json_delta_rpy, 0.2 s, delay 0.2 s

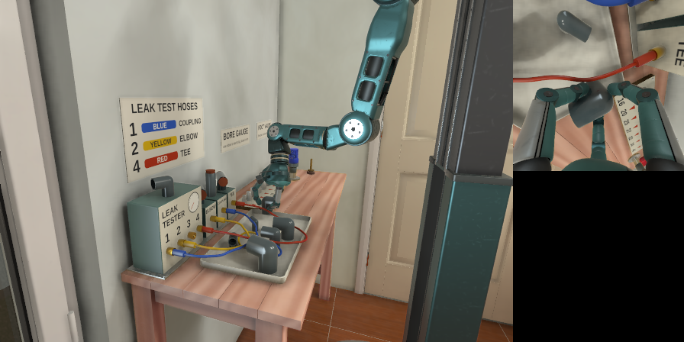R 411 -82 859, 31 -12 -94, 57 -77 28, 34, tips 0 -25 152, 21 12 151, -23 13 152. Base. Camera 148 839 1211, 30 -92 -24, -95 -31 1

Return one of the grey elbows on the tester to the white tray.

{"arm": {"position": {"x": 0.1, "y": 0.1, "z": -5.9}, "grip": 0.13, "index": {"index_x": 0.0, "index_y": 1.0, "index_z": 1.0}}}
